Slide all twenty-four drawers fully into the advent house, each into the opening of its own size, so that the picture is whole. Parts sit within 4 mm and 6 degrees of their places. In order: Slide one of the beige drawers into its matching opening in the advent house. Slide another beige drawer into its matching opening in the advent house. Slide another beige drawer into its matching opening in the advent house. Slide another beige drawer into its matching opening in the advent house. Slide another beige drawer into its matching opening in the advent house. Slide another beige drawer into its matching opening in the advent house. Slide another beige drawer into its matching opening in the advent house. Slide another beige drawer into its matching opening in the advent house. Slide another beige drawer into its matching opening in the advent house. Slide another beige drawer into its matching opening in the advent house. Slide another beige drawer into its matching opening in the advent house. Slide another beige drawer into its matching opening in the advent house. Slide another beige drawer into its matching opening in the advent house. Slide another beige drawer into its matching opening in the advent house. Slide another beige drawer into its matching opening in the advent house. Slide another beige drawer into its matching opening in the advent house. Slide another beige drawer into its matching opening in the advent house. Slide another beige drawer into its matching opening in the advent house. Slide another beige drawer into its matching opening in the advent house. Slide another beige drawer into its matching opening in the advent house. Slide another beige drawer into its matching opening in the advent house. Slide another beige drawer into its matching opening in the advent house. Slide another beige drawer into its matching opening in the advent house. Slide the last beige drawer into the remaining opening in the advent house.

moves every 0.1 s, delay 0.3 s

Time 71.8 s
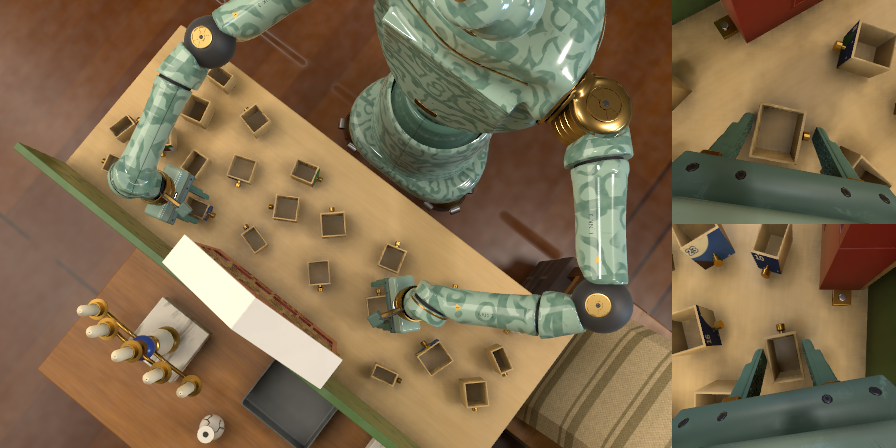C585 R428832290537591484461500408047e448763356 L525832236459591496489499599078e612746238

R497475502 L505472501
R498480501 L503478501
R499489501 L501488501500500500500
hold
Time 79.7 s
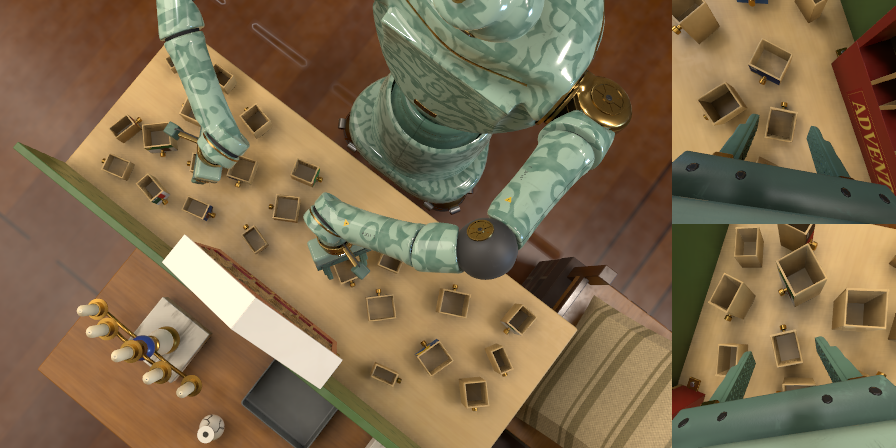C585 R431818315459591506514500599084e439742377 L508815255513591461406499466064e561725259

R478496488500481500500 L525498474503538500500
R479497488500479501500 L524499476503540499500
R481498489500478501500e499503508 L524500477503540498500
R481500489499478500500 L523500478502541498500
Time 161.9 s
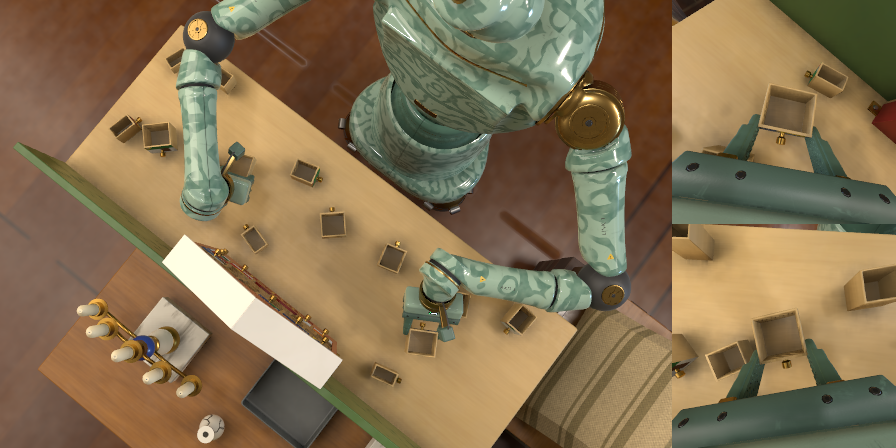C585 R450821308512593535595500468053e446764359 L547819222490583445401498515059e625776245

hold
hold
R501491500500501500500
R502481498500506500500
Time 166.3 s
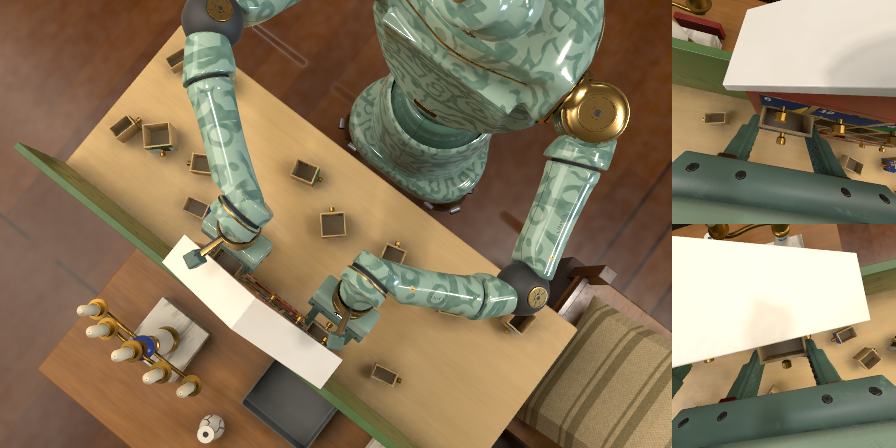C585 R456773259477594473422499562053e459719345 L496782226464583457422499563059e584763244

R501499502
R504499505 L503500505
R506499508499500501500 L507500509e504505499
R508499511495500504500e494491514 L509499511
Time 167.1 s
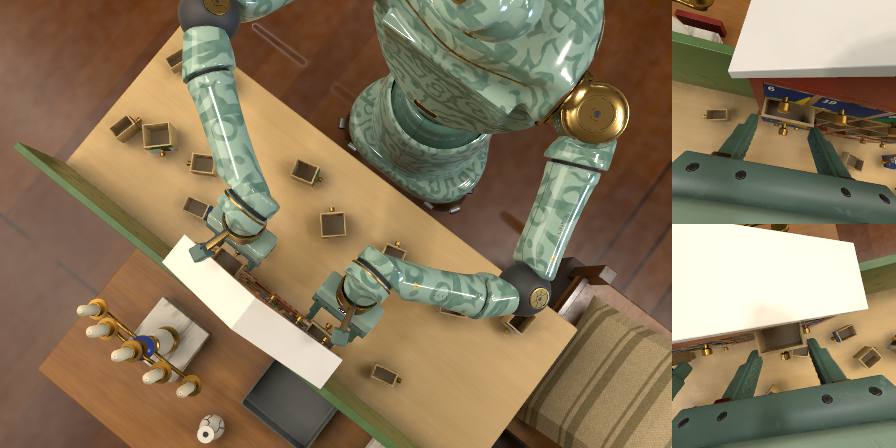C585 R459773263474591468422499562060e457715351 L499782229464583457422499563066e586764244

R499499499496500503460 L501500501500500500470
R500499501498500502460
R501499502499500500463
R501499501500500500500
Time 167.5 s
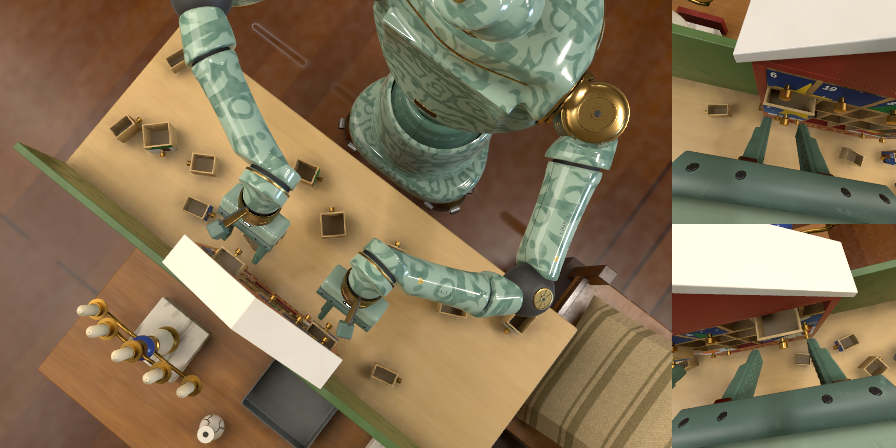C585 R460773264466584458421499562060e455714354 L500782230464583457422499563026e587765243

hold
hold
hold
hold
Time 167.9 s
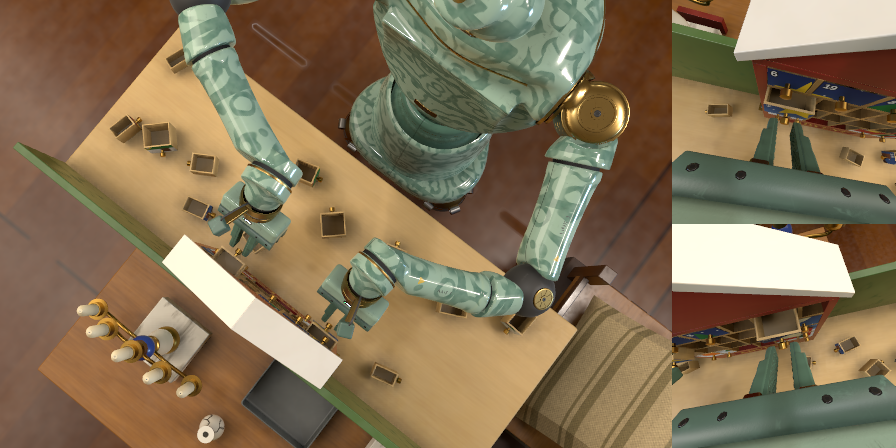C585 R460772264465583456421499562018e455714354 L500782230464583457422499563018e587765243

hold
R497500495 L497499497
R493500490 L494499492
R490499487 L492500489
R489499487 L491500489
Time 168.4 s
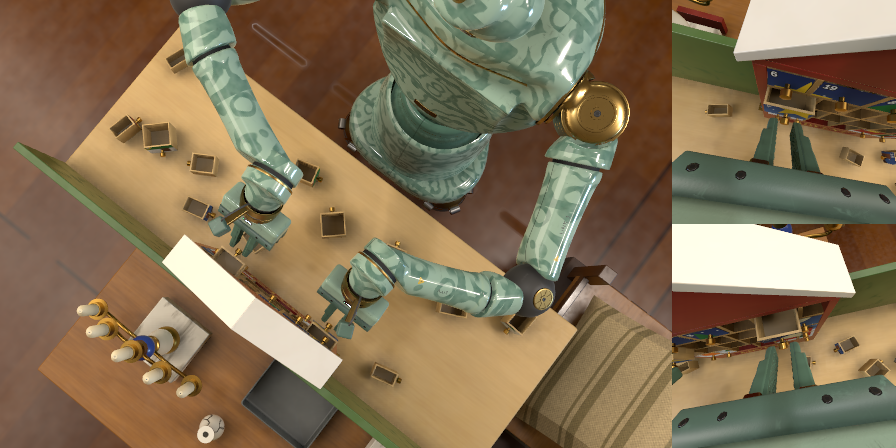C585 R460772263465583457421499562018e455714354 L500782230464583457422499563018e587765244

R492500490 L493499492
R495499493 L496499494
R497498497 L498499497
R500499500 L500499500
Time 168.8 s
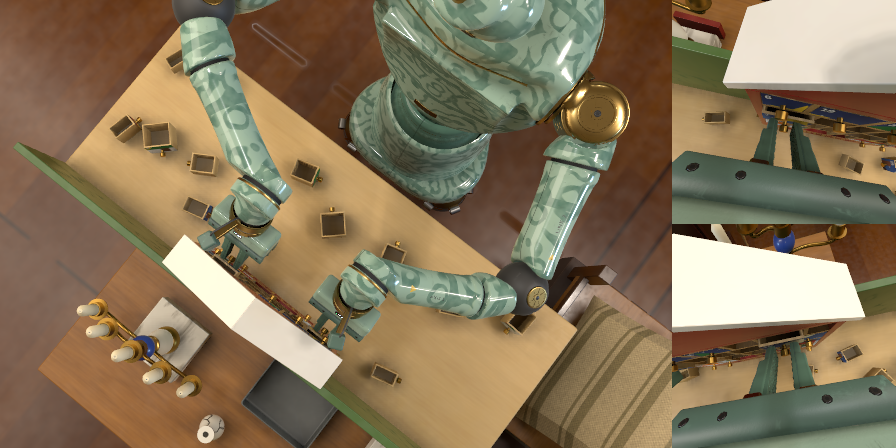C585 R456773258465583457421499562018e456716351 L496782226464583457422499563018e584764244

R503500505 L506499507
R508501512500499500534 L513501515500502500528
R513502524500495500500 L524505517500513500500
R513507531500489500500 L533510513500526500500
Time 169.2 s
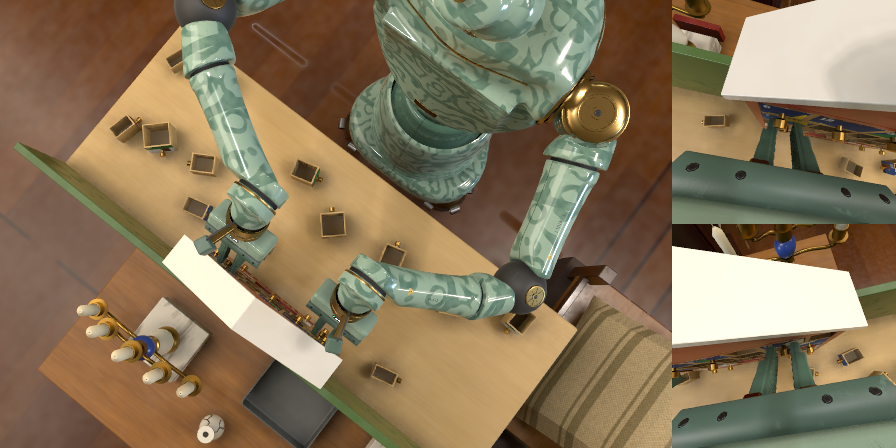C585 R455772257465583457421499562018e456717350 L496782225464583457422499563018e583764245

R503518528500481500500 L534514504500536499500
R492529520500473500500 L530516496500543499500e549521501
R489535514500468500500e476536533 L527517491501546499500e539518504
R493535510500467500500 L526516488501546499500e526511504
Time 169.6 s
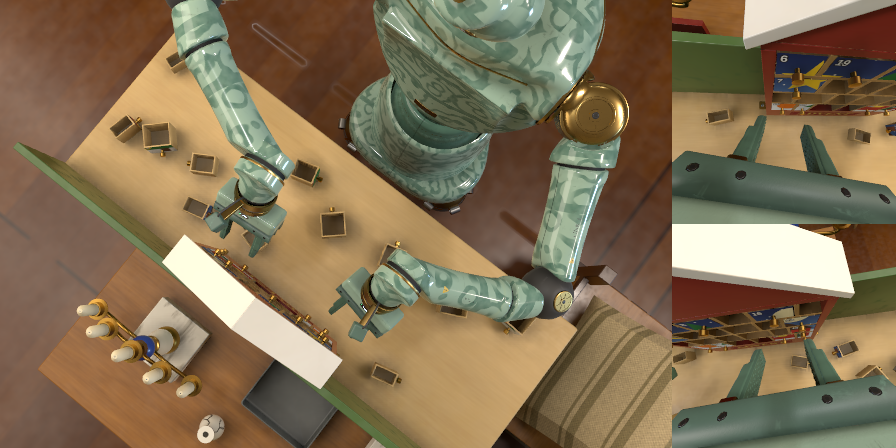C585 R460775268470583452414499552052e452717358 L507785231453583468442499581046e596769242

R498534509500466500500 L527517484500545500500e513506503
R499535508500466500500 L527522477500542501500e501504502
R498536508500467500500 L525528465499529500500
R497538508500468500500 L524532454499514500500
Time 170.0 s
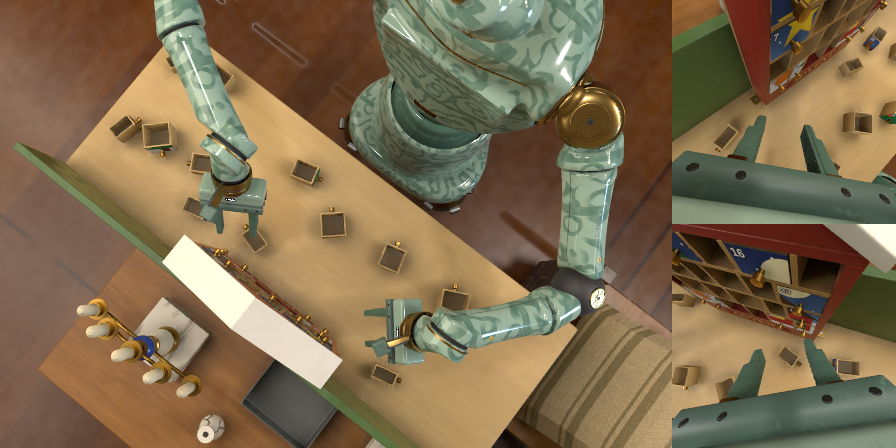C585 R456790274496583444400499506052e442731372 L519793226444583505507499600046e613776243

R497539508499472500500 L521533450499505500500
R498538508499476501500 L518533451
R499529505500485501500 L512529468
R500518503500494501500 L506521485499499499500
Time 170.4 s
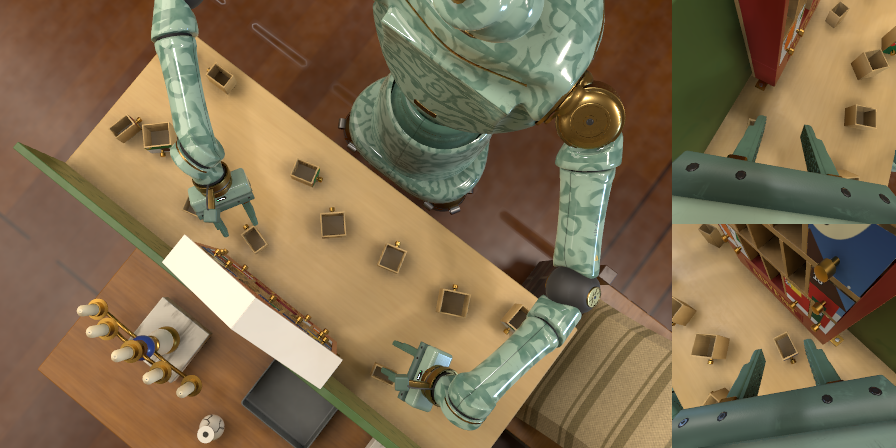C585 R455809278526583450411501454052e439750375 L531808206448582525542499591046e609777243

R500508502500498501500 L503510494
hold
L500500500
hold
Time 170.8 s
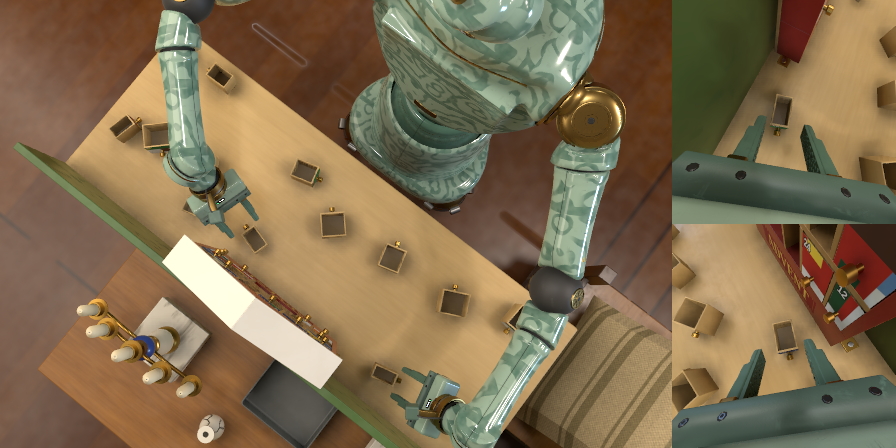C585 R455818279532583454419500442052e440756374 L534817197448582525542499591046e604776243

R501500500 L500500500
R501504499 L499504500
R501510498499500500500 L497509501
R502515497 L495514502500499501500
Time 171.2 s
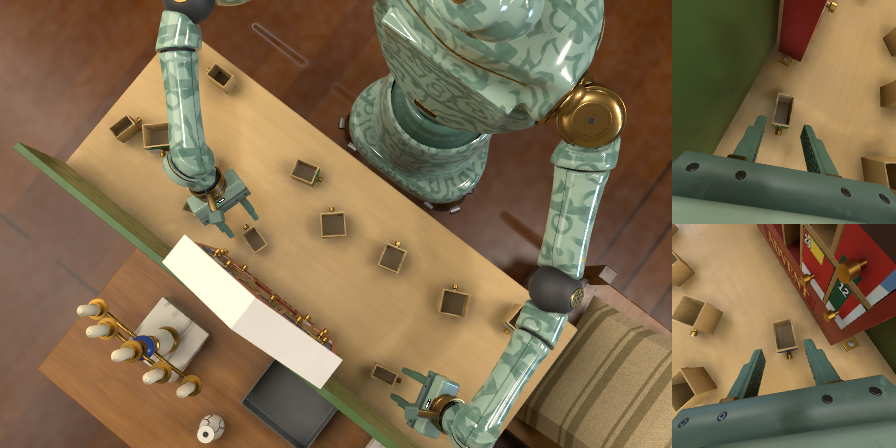C585 R455819279532583455419500442052e440756374 L534818197449582524542499591046e603776244

R502519497e503509493 L495518502
R502521497500499500500e503509492 L496520501
R503521497e504510493 L496518501
R503516497 L497515502
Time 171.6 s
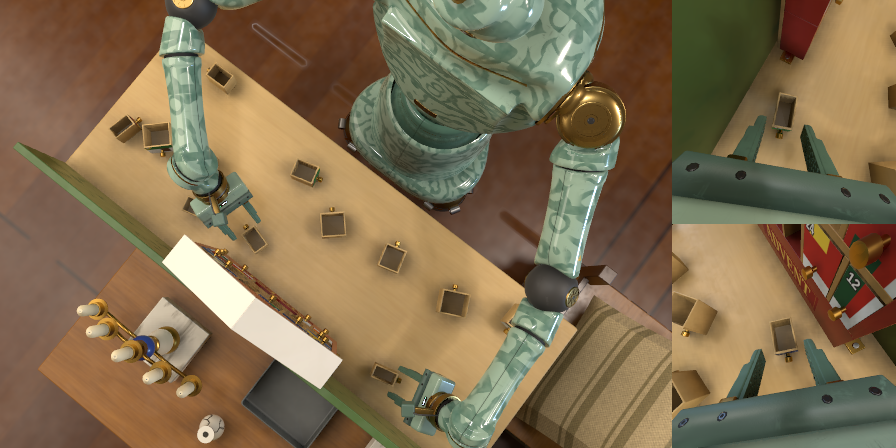C585 R455825278532583454419499441052e441760372 L532824197448582524541499591046e601778245

R501509498 L499509501
R502506500 L500506501
R500503500 L499503501
R500501500
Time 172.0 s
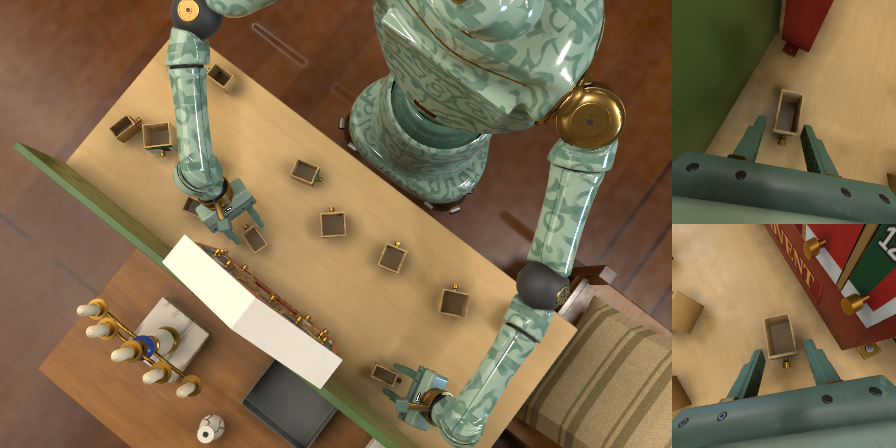C585 R456832277533583455420500441052e442763369 L531830198448582524541500591046e599779246

hold
R501499501500501500460 L500499500500500500460
R500499501500501500460 L500499500500500500460
R500499500500500500460 L500499501500500500468
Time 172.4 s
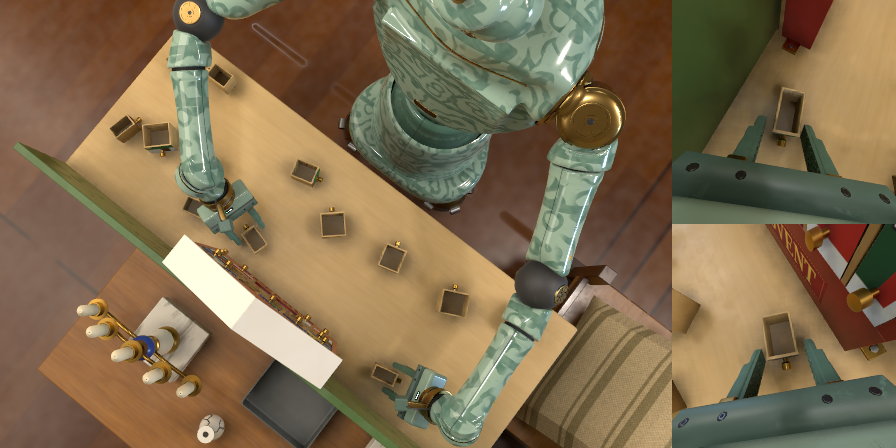C585 R456834276533583455419499441052e443764369 L531832198448582524541500591046e598780246

R500500500500500500490
R500499500500500500490 L501499500
R500497501500500500490 L501496500
R500493501 L500492500
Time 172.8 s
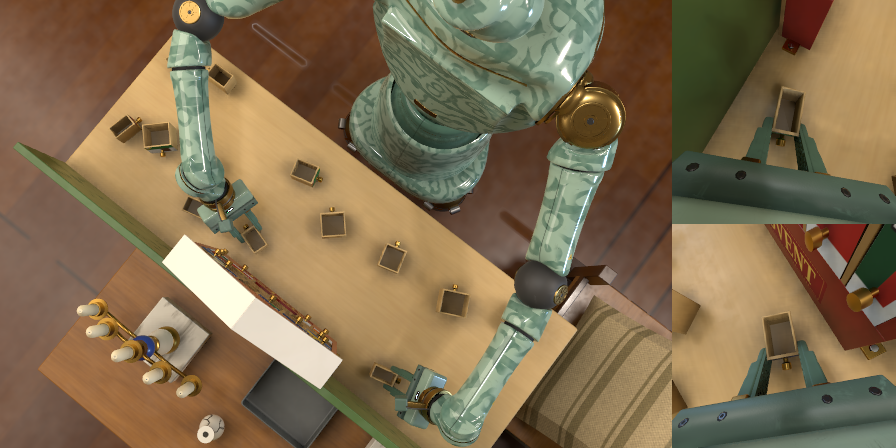C585 R456834276533583454419500441035e443764369 L531832198448582524541500591029e598780246

R501486501 L500486501
R501480500 L500480501
R501476500 L501477501
R500475501 L501475500
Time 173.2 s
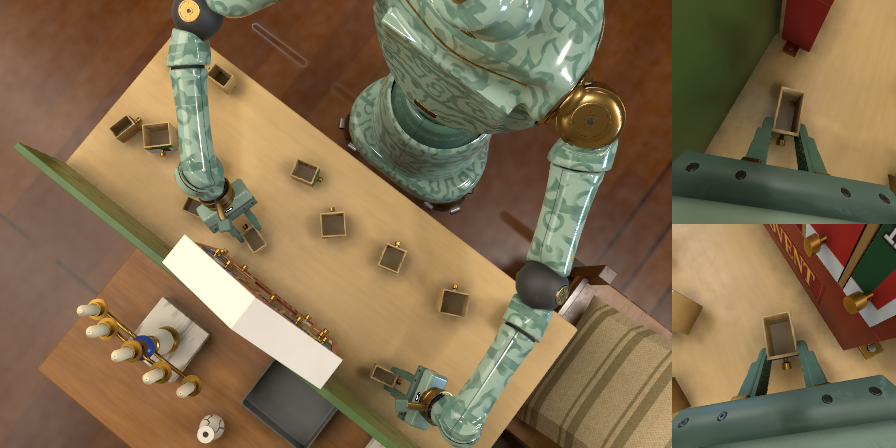C585 R456832277533583454419500441035e442763369 L531829198448582524541500591029e599779246

R500478501 L500478500
R500483500 L500483501
R501491500 L500490501
R501496500
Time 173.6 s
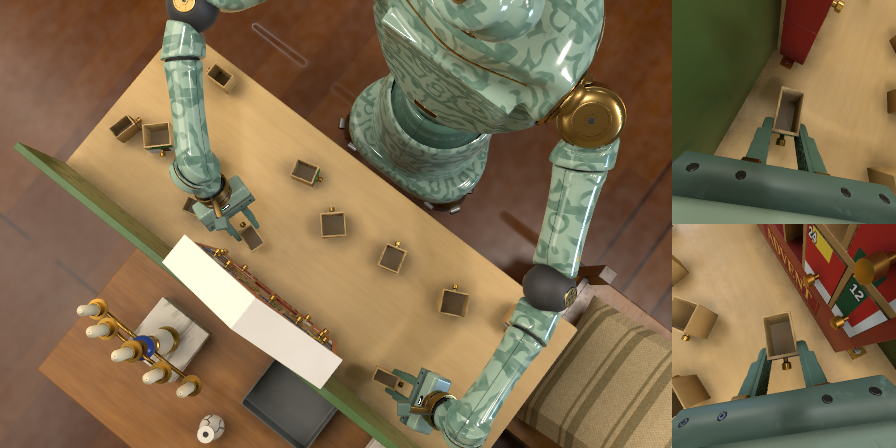C585 R456820276532583454419499441035e441758371 L531818198448582524541500591029e601776244

hold
hold
R500491501
R502480500500503500500e498486503
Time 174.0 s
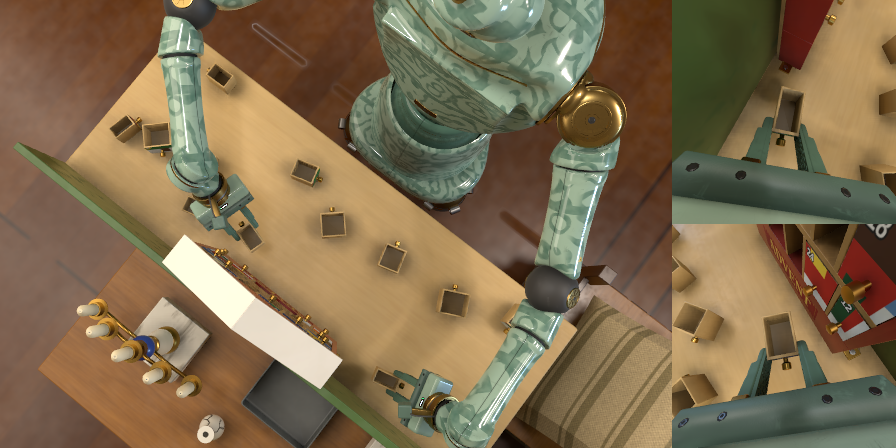C585 R456818276533583454419500441035e441756371 L531816198448582524541499591029e602776244

R509468496500512500500e497474503
R516460492500522500500
R519458490500530500500
R520460490500535500500
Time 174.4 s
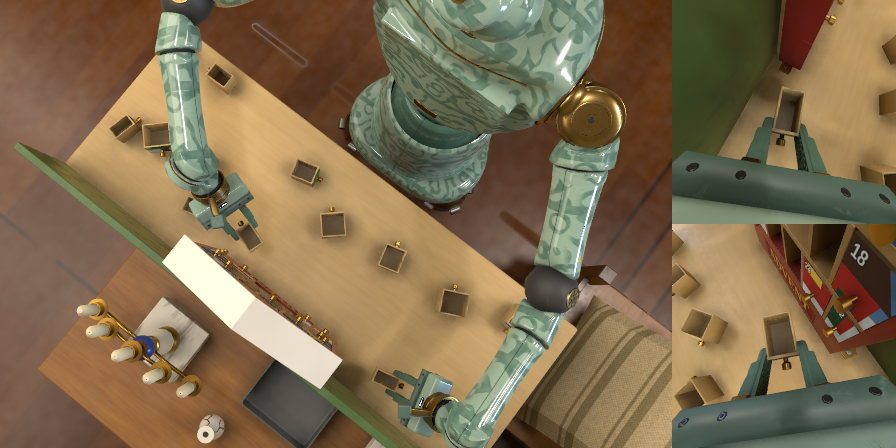C585 R457812276530583453416500445035e440754372 L530816198448582524541500591029e602776244

R519463491500537499500
R518465492500538499500
R520465492500538499500
R521465491500537499500
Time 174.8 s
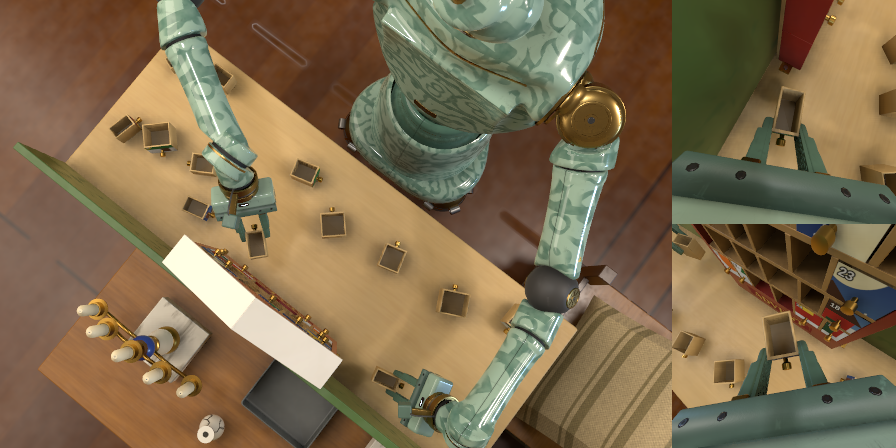C585 R465794271505583444401499489035e441737370 L531816198448582524541500591029e602776244

R517467486500533500500
R511470481500528500500
R501482481500516499500
R493493484500506500500
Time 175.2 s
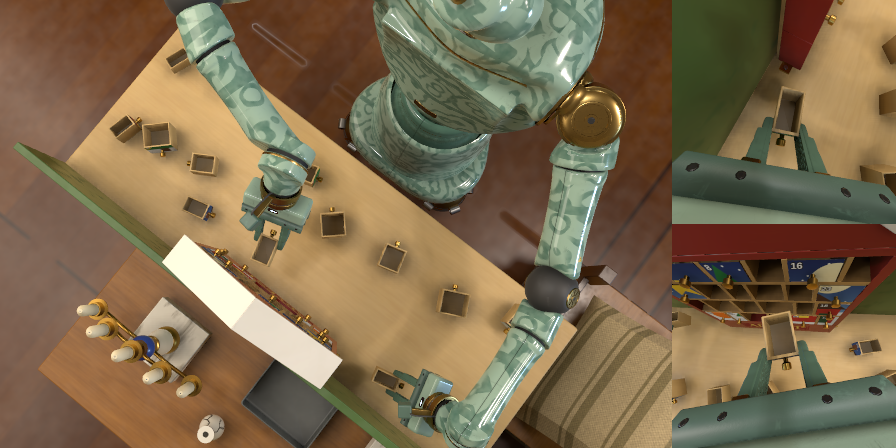C585 R474777265471583451413499549035e456714353 L531816198448582524541500591029e602776244

R492499491499501500500
hold
hold
R501500501500500500500
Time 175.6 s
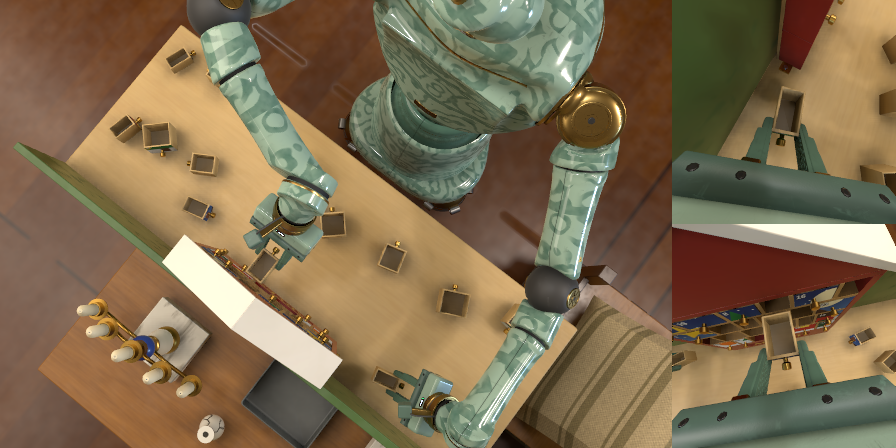C585 R473773259464583457421498562035e463711346 L531816198448582524541500591029e602776244

R500500500
R498499498
R497498495501500499500
R496499493
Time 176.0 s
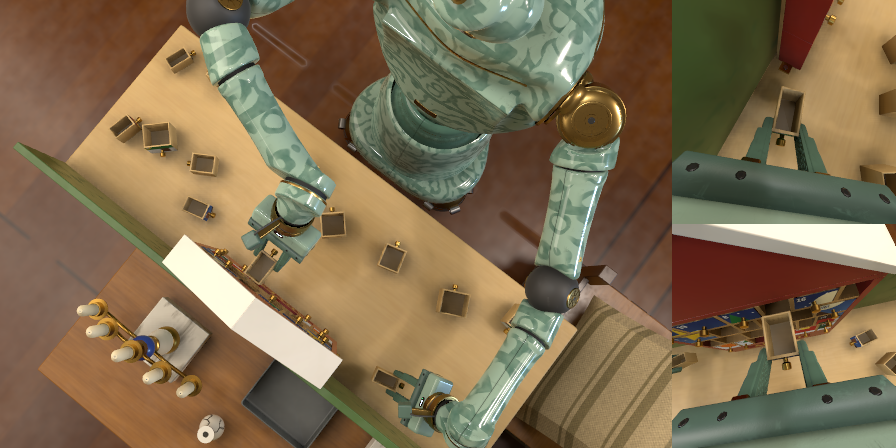C585 R472773258465583456421499561035e462712346 L531816198448582524541500591029e602776244

R495499492
R492499491
R490499488
R491500488499500500500
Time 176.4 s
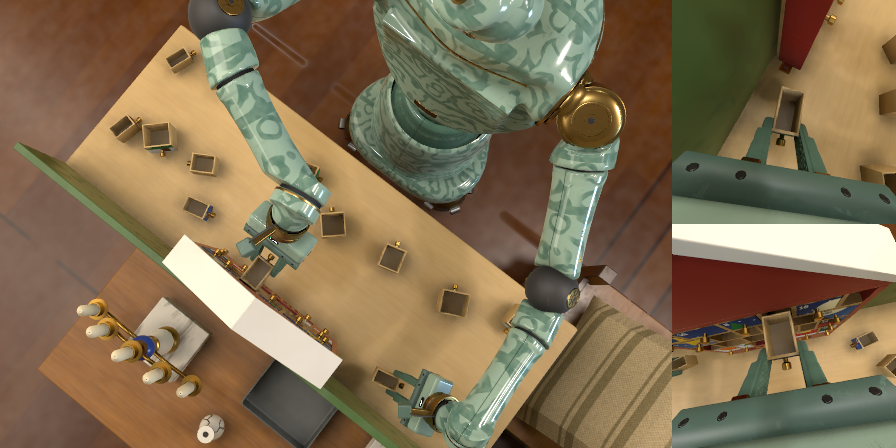C585 R470773255465583457421499562035e463713344 L531816198448582524541500591029e602776244

R493500491
R496499494
R498499497500500500510
R500499499500500500507
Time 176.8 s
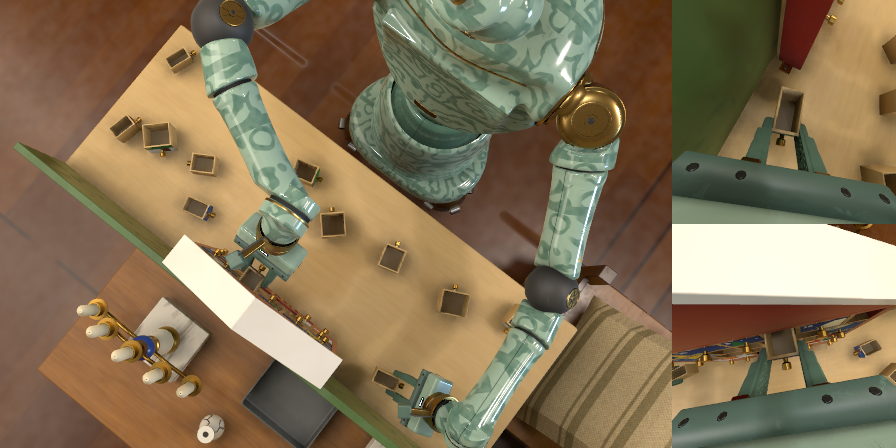C585 R466773251465583457421499562035e463716342 L531816198448582524541500591029e602776244

hold
hold
hold
hold
R501499501
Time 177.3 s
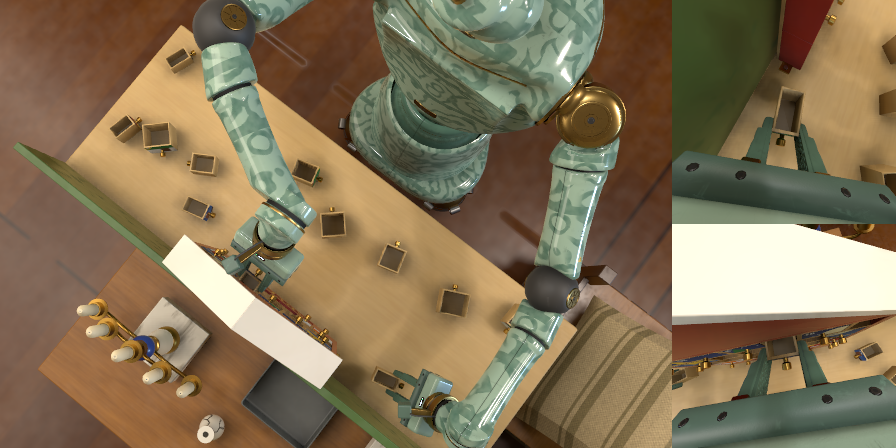C585 R465773250465583457421499562035e464717341 L531816198448582524541500591029e602776244

R503499505
R506499509
R508499511
R508500511
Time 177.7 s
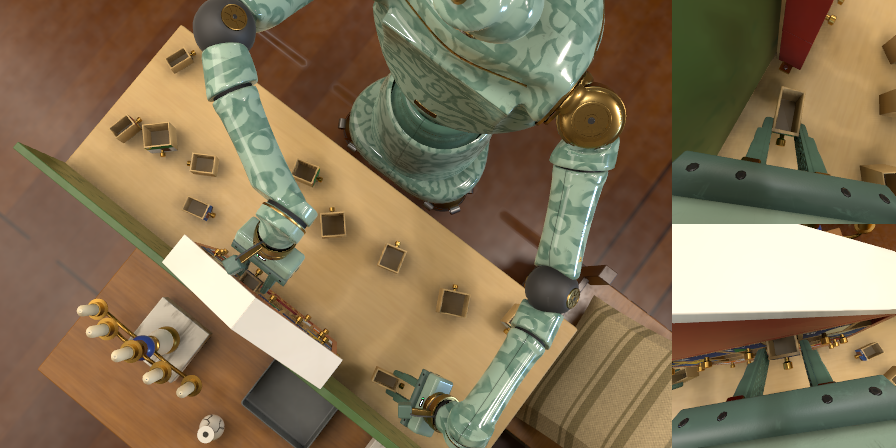C585 R466773250465583457421499562042e463716342 L531816198448582524541500591029e602776244

R506500508
R503500504500500500476
R501499502
R501499502
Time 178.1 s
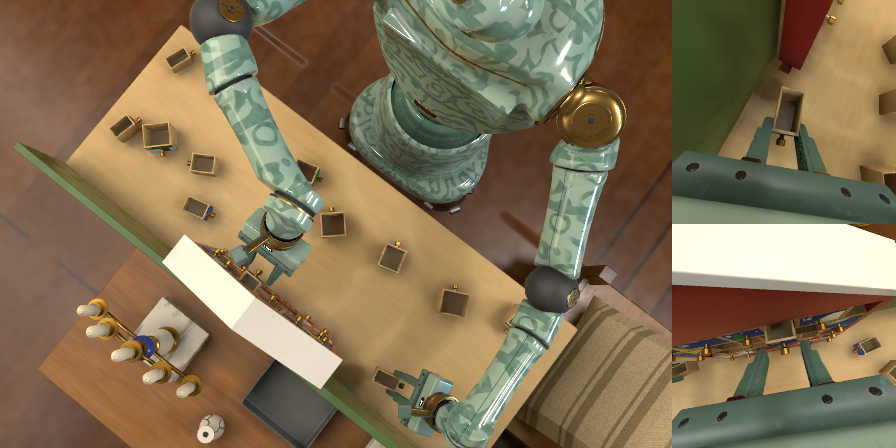C585 R469773254465583456421499562042e463714344 L531816198448582524541500591029e602776244

hold
hold
hold
hold
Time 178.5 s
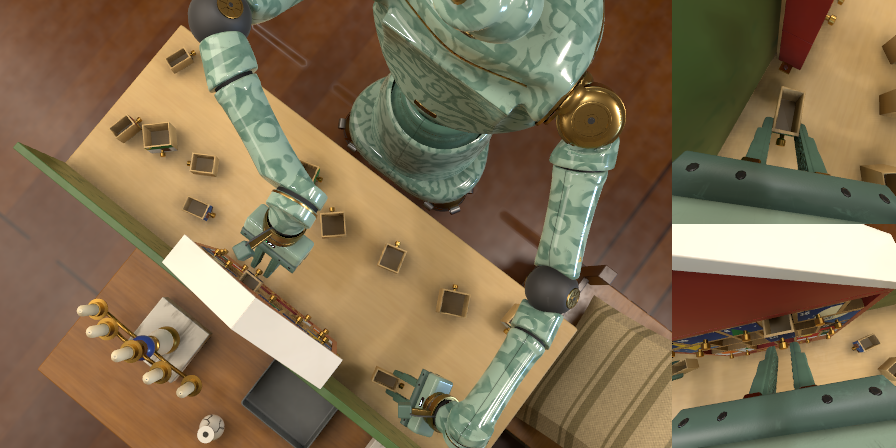C585 R470773255465583456421500562018e463714344 L531816198448582524541500591029e602776244

hold
R497500496 L501496501
R494500492 L500491501
R492499490 L498486505500498500500
R491499490 L496483511500496500500
R493499491 L492482520500493500500
